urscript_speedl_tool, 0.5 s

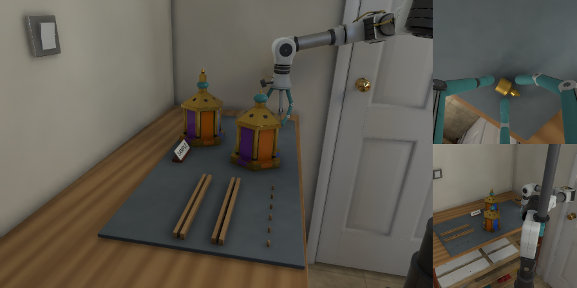R 251 413 1217, 0 100 -1, 6 1 100, 40, tips 0 -27 198, 23 13 198, -22 13 198. Base. Camera 441, 1 38 92, 100 -2 0

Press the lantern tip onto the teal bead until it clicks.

speedl(in_tool([0.000, 0.000, 0.000, 0.00, 0.00, 0.00]), a=5)
rq_move(200)
set_thumb([0.000, -0.004, 0.004])
set_index([0.007, 0.005, 0.004])
set_middle([-0.008, 0.005, 0.004])
set_base([0.000, 0.000, 0.000])
